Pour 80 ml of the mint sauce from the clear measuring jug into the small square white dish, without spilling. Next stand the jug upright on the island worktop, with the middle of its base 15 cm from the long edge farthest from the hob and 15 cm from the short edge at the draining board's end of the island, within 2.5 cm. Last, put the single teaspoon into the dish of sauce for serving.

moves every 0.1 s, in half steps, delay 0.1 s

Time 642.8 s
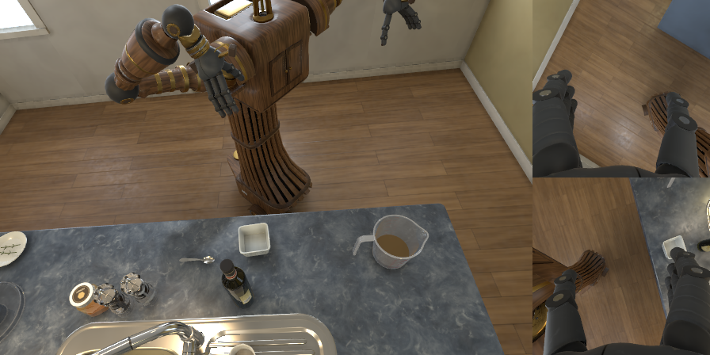C554 R463649437543590493482501402126t500425645i523574647m500574647r477574647e373651456 L613685553528590466413509452126t500576645i523426647m500426647r477426647e592669650

hold
R500496500e500496500 L500496500
R500486500e500486500 L500486500e500486500
R499474501e500474500 L499472501e504484496
R500462500e497458506 L500462500e500464500
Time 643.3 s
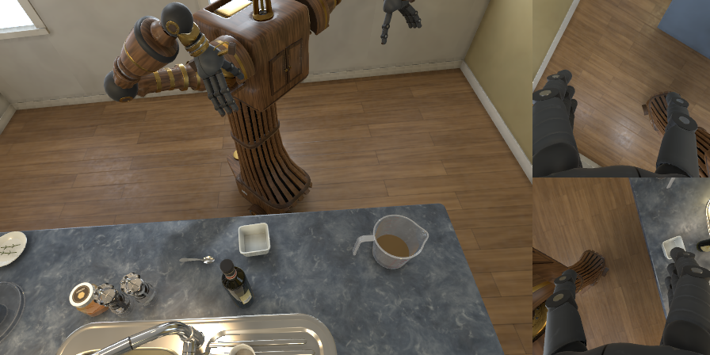C554 R463646437543590493482501402126t500425645i523574647m500574647r477574647e373647456 L613681553528590466413509452126t500576645i523426647m500426647r477426647e592666650

R500450500e494440520 L500452500e490440507
R499446501e494432523 L500446500e482424513
R499450501e497444514 L500448500e487432510
R499456501e501460499 L499454499e501460499
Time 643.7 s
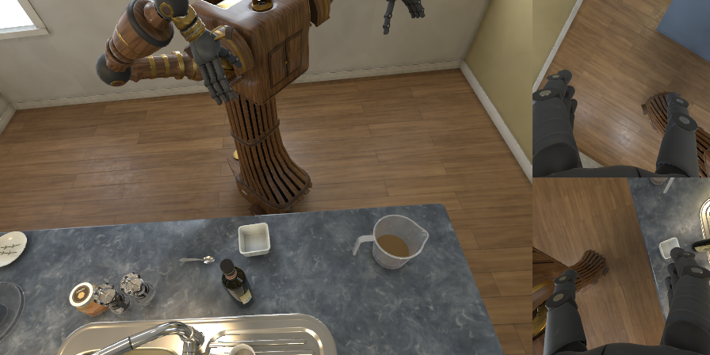C554 R463635438542590493482501402126t500425645i523574647m500574647r477574647e372634460 L613671554528590466413509452126t500576645i523426647m500426647r477426647e589652652

R501456499e500460497 L499456496e501462499
R503454497e499454504 L501454496e494450503
R500456500e501458499 L501456499e501460499
R497458503e500462494 L499456501e506468497
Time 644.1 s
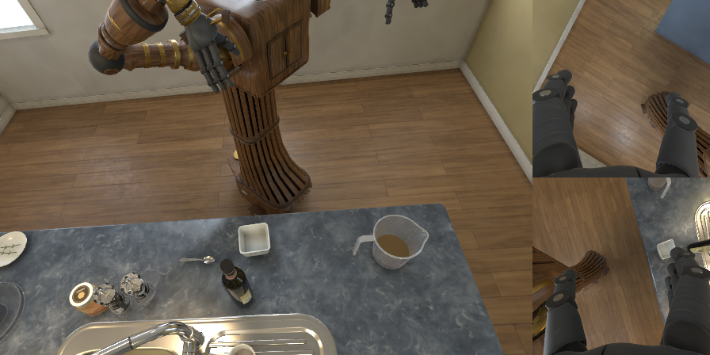C554 R463625437543590493482501402126t500425645i523574647m500574647r477574647e372624460 L613661553528590466413509452126t500576645i523426647m500426647r477426647e590642652

R499456501e500458500 L499454499e500458500
R500454500e500454503 L500454497e497450503
R500456500e500458500 L500456500e500458500
R500462500e504474484 L500462500e513482490
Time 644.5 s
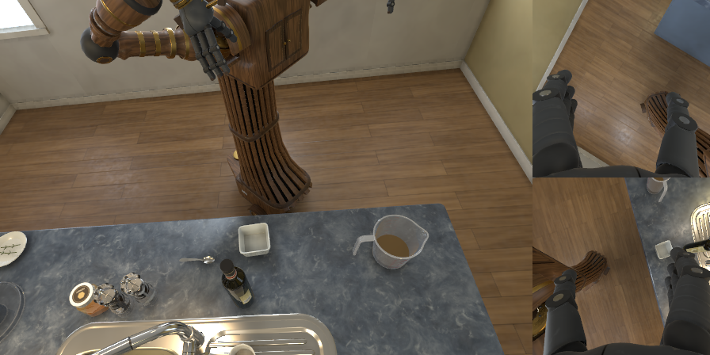C554 R463615438543590493482501402126t500425645i523574647m500574647r477574647e372614459 L613651553528590466413509452126t500576645i523426647m500426647r477426647e590633652

R500474500e507494470 L500472497e518498487
R501488499e506500480 L500486497e510498493
Re500498497
Le499500501
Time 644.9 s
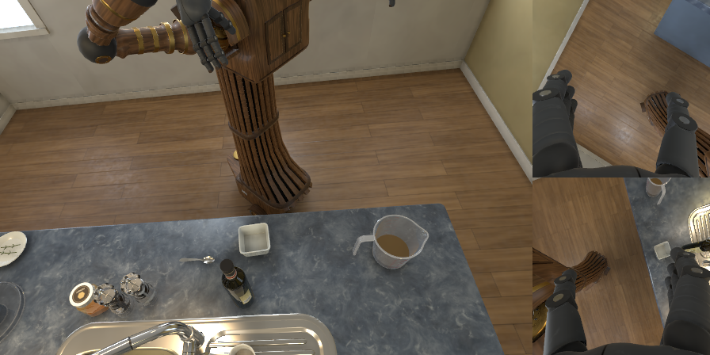C554 R463612437543590493482501402126t500425645i523574647m500574647r477574647e373614455 L613648553527590466413509452126t500576645i523426647m500426647r477426647e591630651

hold
L500498503
hold
Rt500497499i500503499m500503499r500503499
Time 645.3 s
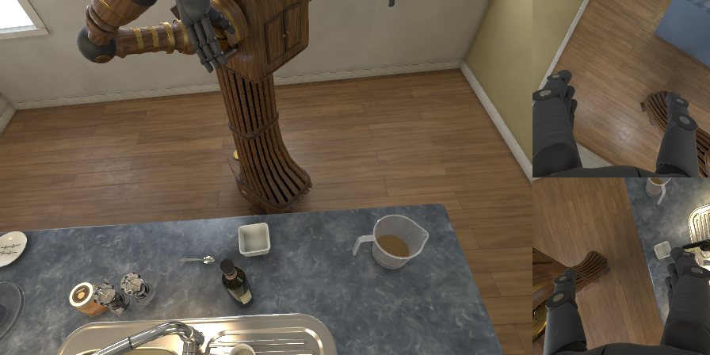C554 R463612438543590493482501402126t500425645i523574647m500574647r477574647e373614455 L613647553528590466413509452126t500576645i523426647m500426647r477426647e592632650

Rt500489493i500511494m500511494r500511494
Rt500480486i500521488m500521488r500521488
Rt500476482i500523485m500523485r500523485
Rt500481485i500519487m500519487r500519487
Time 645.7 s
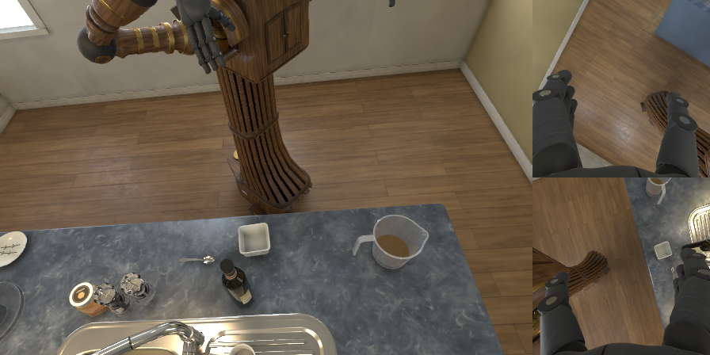C554 R463612437543590493482501402126t500405632i523595634m500595634r477595634e373614455 L613647553528590466413509452126t500576645i523426647m500426647r477426647e592632650

hold
hold
hold
R518504487507508496500t500503502i500498501m500498501r500498501
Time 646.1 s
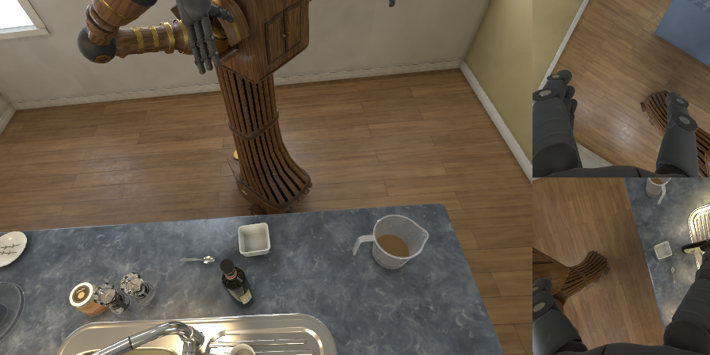C554 R464612437543590493481502402126t500398626i523602629m500602629r477602629e373614455 L613647553528590466413509452126t500576645i523426647m500426647r477426647e592632650

R540510472516516490500t500512510i500488507m500488507r500488507
R557518458524524484500t500513511i500487508m500487508r500487508
R571524446530530482500t500512509i500489506m500489506r500489506
R576530438537534480500t500506505i500490506m500490506r500490506
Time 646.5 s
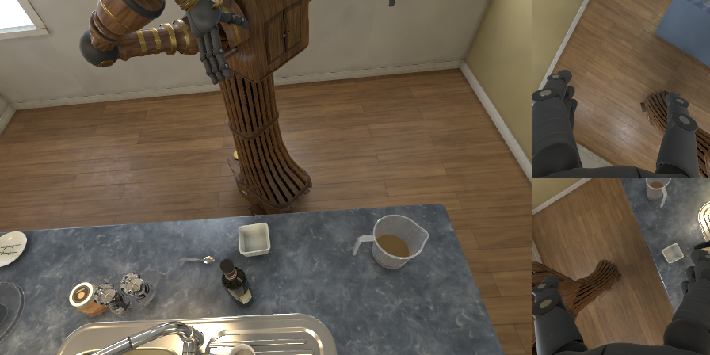C554 R475616429552586500467520408126t500409635i523590637m500590637r477590637e377614449 L613647553528590466413509452126t500576645i523426647m500426647r477426647e592632650

R576532438538536479500t500505504i500494504m500494504r500494504
R576536438540538477500t500504503i500496503m500496503r500496503 L499500501
R575540439542538477500t500507504i500498501m500498501r500498501
R572544439547538476500t500502501i500499501m500499501r500499501
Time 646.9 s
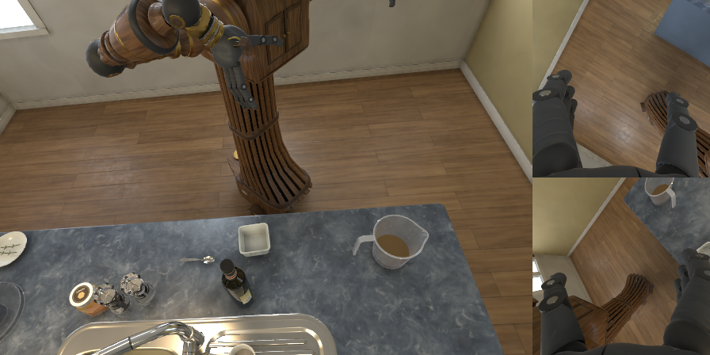C554 R492624415566574509450553432126t500414639i523584641m500584641r477584641e383618441 L613647553527590466413509452126t500576645i523426647m500426647r477426647e593633649

R569550439548538474500 Le497496503
R565554441549536476500
R561556445551534477500 Le506512494
R554556449552534476500
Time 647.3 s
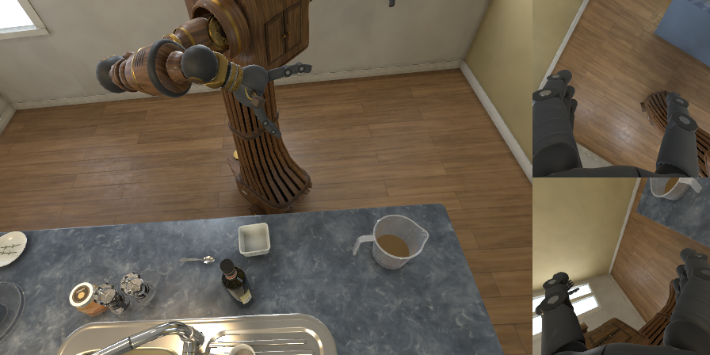C554 R506636402582556515449582473126t500415639i523583641m500583641r477583641e387625436 L613647553528590466413509452126t500576645i523426647m500426647r477426647e593633649

R548558455552534476500e513542482
R541560459552532476500e510522490
R531562460552530476500e514614489 Le493484507
R525562463554528474500e514646491
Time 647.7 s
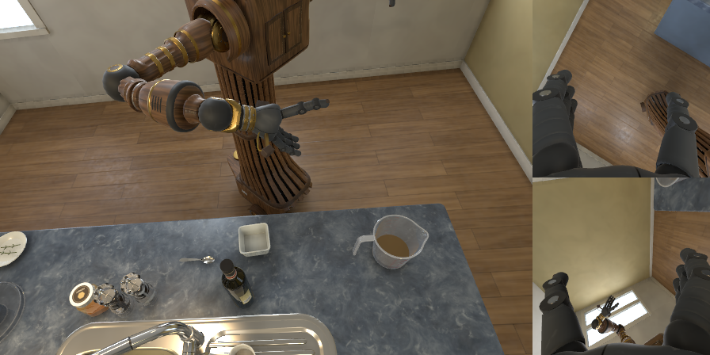C554 R515649393593534512464592518126t500415639i523583641m500583641r477583641e389639432 L613647553528590466413509452126t500576645i523426647m500426647r477426647e592633650

R525564466559528472500
R521566473557524474500
R517562480555522473500
R514558486554520474500
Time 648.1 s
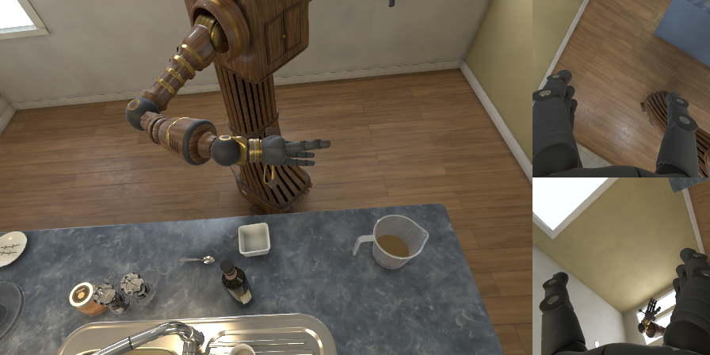C554 R520663386600509503491579561126t500415639i523583641m500583641r477583641e393664434 L613647553528590466413509452126t500576645i523426647m500426647r477426647e592632650

R510552490548516477500
R506530494528510486500
R500510497
R499500501500500500500
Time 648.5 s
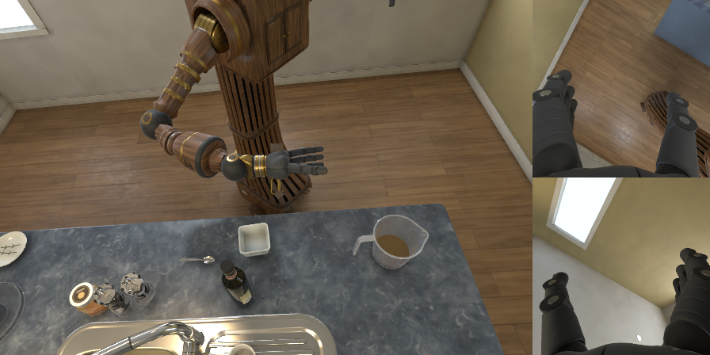C554 R521670384600497496505563578126t500415639i523583641m500583641r477583641e395676438 L613647553528590466413509452126t500576645i523426647m500426647r477426647e592632650

R500498503500500500500
hold
R500502500504500499500
R503522497523506489500
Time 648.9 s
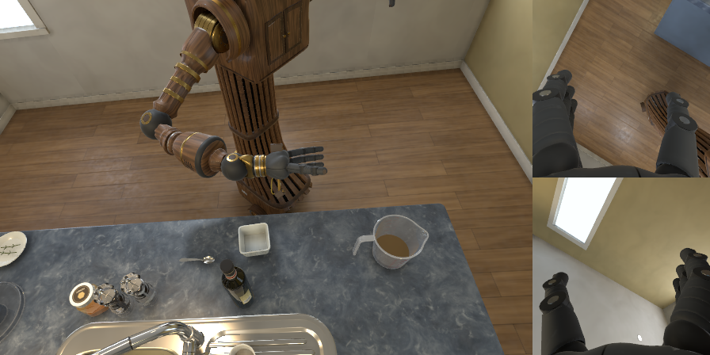C554 R521670384600497496505562579126t500415639i523583641m500583641r477583641e395676438 L613647553528590466413509452126t500576645i523426647m500426647r477426647e592632650

R507544493541512479500
R507556493551512472500
R510556496557512469500
R510556499558512467500
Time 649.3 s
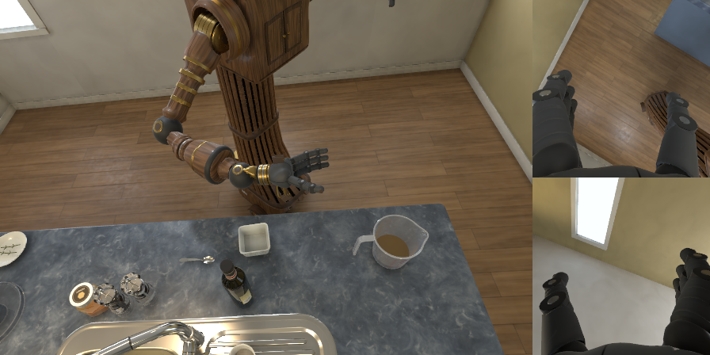C554 R523681382597480483522526594126t500415639i523583641m500583641r477583641e401694447 L613647553528590466413509452126t500576645i523426647m500426647r477426647e592632650

R510556499557510466500
R511554500555508465500
R513552501555508465500
R514550503557508463500
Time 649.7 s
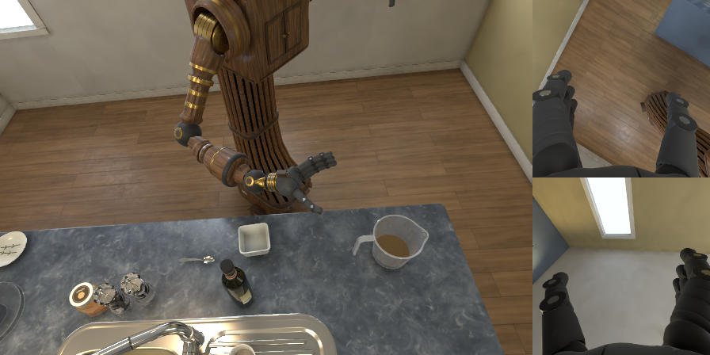C554 R525693382587466465529478593126t500415639i523583641m500583641r477583641e411710461 L613647553528590466413509452126t500576645i523426647m500426647r477426647e592632650

R516548504555506462500
R518546507552506459500
R520542508552506459500
R523540508552504459500
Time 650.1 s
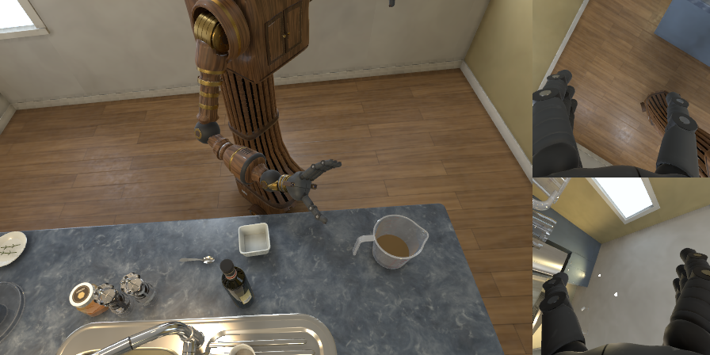C554 R529703383573459445518435573126t500415639i523583641m500583641r477583641e425722474 L613647553528590466413509452126t500576645i523426647m500426647r477426647e592632650

R523538508551504458500
R525536508549504456500
R528532508549502456500
R528530508549502456500
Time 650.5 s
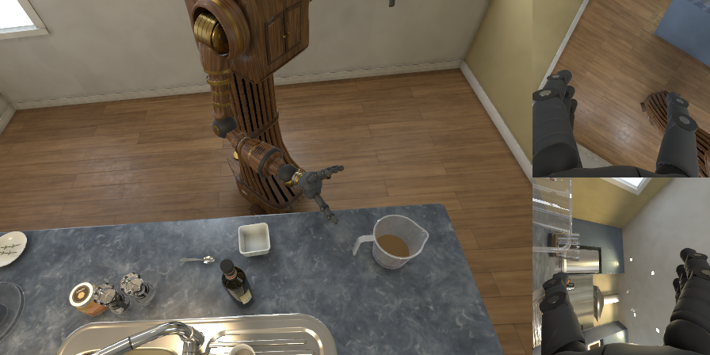C554 R534711384557461428492410542126t500415639i523583641m500583641r477583641e440727486 L613647553528590466413509452126t500576645i523426647m500426647r477426647e592632650

R530528507549502456500
R531526506549500456500
R533526504548500455500
R533526504548500455500
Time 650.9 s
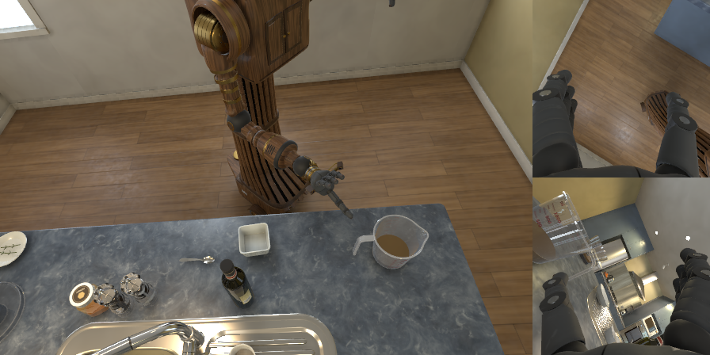C554 R541718385545472415459409508126t500415639i523583641m500583641r477583641e453728493 L613647553528590466413509452126t500576645i523426647m500426647r477426647e592632650

R535524501549498453500
R535524499549498453500
R537524497548498455500
R540524494548496455500
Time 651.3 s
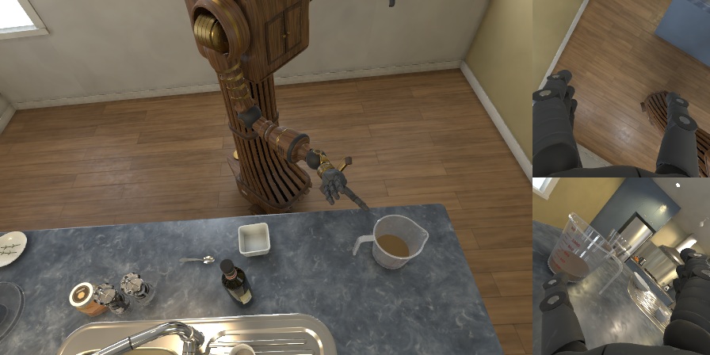C554 R549724384539490408429433477126t500415639i523583641m500583641r477583641e463726496 L613647553528590466413509452126t500576645i523426647m500426647r477426647e592632650

R541524493548496455500
R541524493547498459500
R540522491544498462500
R535522490538498467500
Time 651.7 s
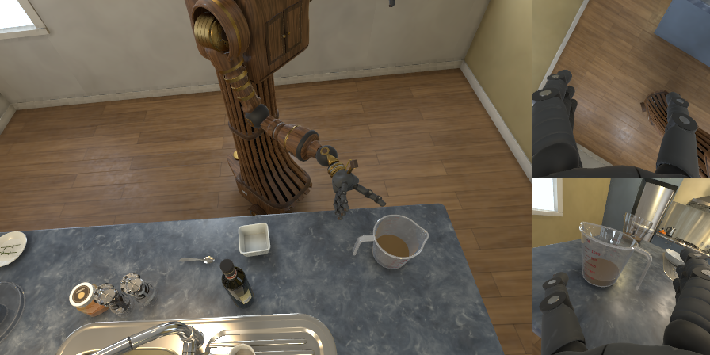C554 R558729382541508409414471459126t500415639i523583641m500583641r477583641e471724493 L613647553528590466413509452126t500576645i523426647m500426647r477426647e592632650

R531520491531500475500
R524516493525500480500
R518514496520500486500
R511508497514500491500 L497498503
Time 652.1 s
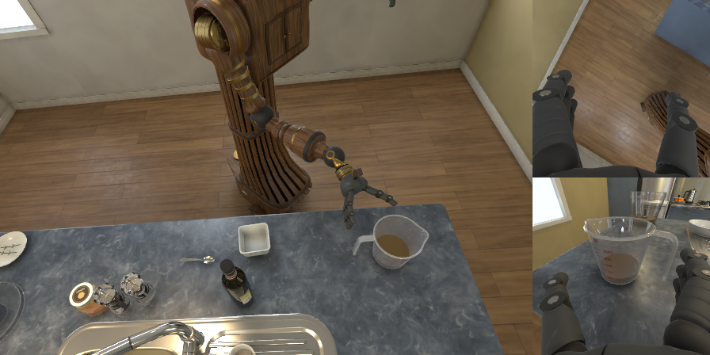C554 R564734381543519412411494455126t500415639i523583641m500583641r477583641e475722489 L613647553528590466413509452126t500576645i523426647m500426647r477426647e592632650

R510506499511500494500
R504504496507500496500 L501500496e475448517
Le472442520
hold
